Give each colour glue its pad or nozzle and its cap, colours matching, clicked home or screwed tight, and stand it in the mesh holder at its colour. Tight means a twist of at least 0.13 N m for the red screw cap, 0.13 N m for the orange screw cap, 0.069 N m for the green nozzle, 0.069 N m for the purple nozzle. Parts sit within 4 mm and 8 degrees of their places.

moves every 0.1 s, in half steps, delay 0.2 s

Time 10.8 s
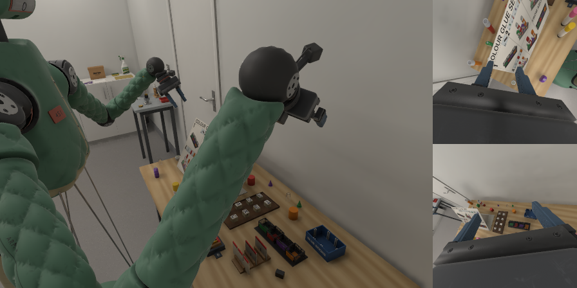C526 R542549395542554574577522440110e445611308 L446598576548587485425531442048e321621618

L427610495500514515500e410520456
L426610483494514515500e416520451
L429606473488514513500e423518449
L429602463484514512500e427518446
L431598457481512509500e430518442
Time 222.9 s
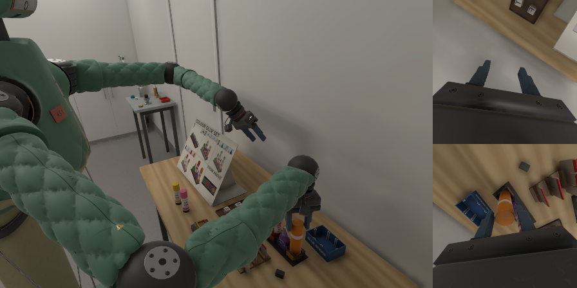C526 R555654415500600500400500492048e470585320 L536617502558581498450537578060e431560606

R482432499502498484500
R468436498501494471500
R452434494502492461500
R442432493503492457512
R436434491503492457500
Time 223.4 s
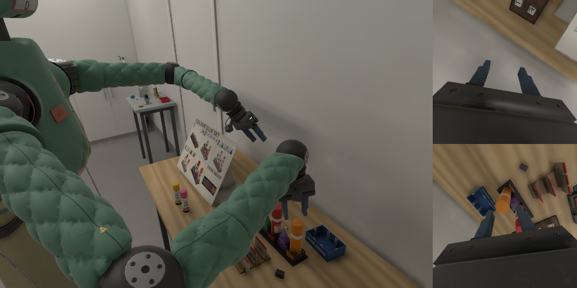C526 R551640414515599502402515489048e467580313 L537617502558581498450537578060e431560606

R436438493502492459500
R443446495501494463500
R452454495502494468500e468488465
R468470498502496478500e482490481
R480482499499498487500
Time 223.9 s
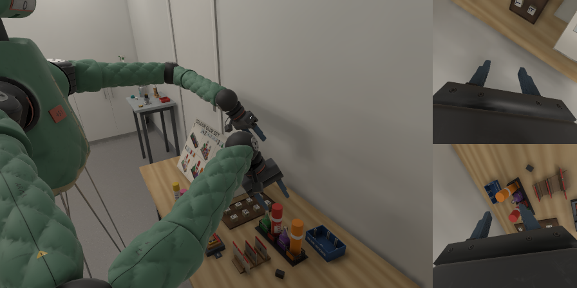C526 R536624412549587506414549484060e454575296 L537617502558581498450537578060e431560606

hold
hold
hold
hold
hold
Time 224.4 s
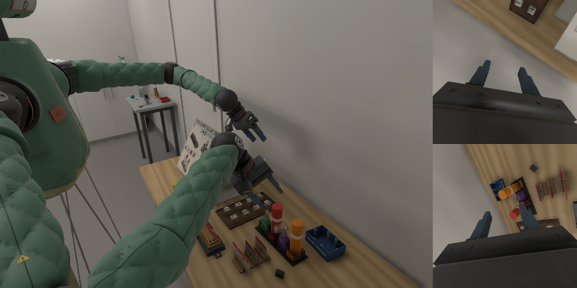C526 R533621411556583507419556483060e450573292 L537617502558581498450537578060e431560606

hold
hold
R498496501
hold
hold
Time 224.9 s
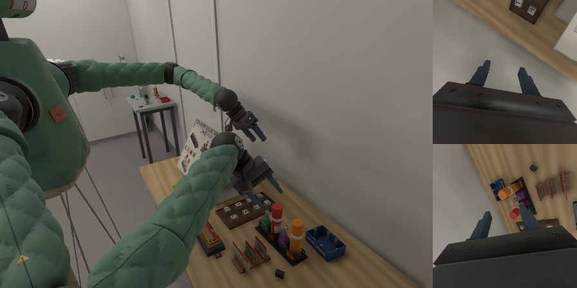C526 R533621411556583507419556483060e450573292 L537617502558581498450537578060e431560606

hold
hold
hold
hold
hold
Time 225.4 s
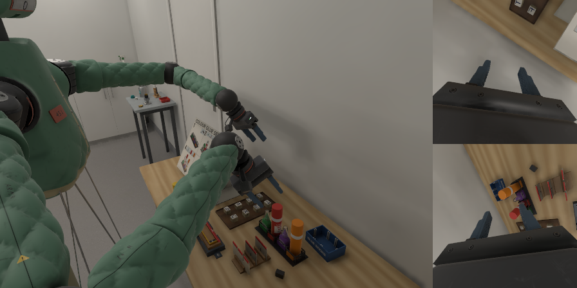C526 R533621411556583507419556483060e451573292 L537617502558581498450537578060e431560606

done
